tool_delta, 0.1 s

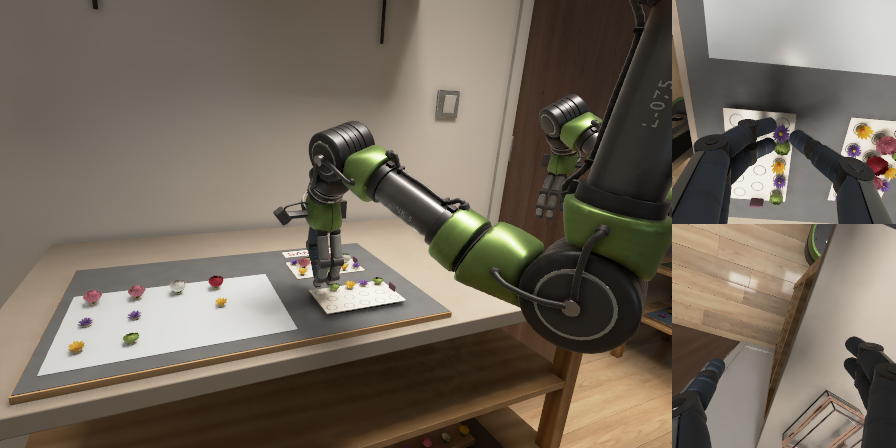R 557 214 953, 0 100 -1, -70 0 -71, 123, tips 0 -71 145, 12 70 146, -12 70 146. L -16 279 642, 0 100 0, -38 0 92, 13, tips 0 15 145, 12 -16 147, -12 -16 146. Base. Camera 337, 1 28 96, 100 -4 0

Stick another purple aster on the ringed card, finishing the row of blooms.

R500500500500500500501t500500500i500501500m500501500 L500500504500500500487t500497499i500503499m500502499 B500500500
